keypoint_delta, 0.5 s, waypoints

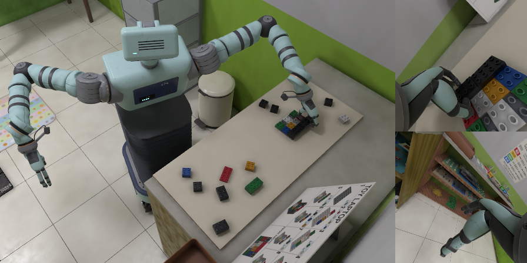R -576 1068 603, 0 100 0, 41 0 -91, 81, tips 13 -10 103, 18 89 104, 3 90 105. L 451 1041 829, 0 100 -1, -67 1 75, 20, tips 14 -16 91, 14 -61 92, 5 -37 54. Base. Camera 1892, 0 80 60, 100 0 0

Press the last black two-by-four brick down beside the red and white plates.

R500500500500500500500500500 L499487498507500498496500510t501494499i501507500m500500509 B500500500
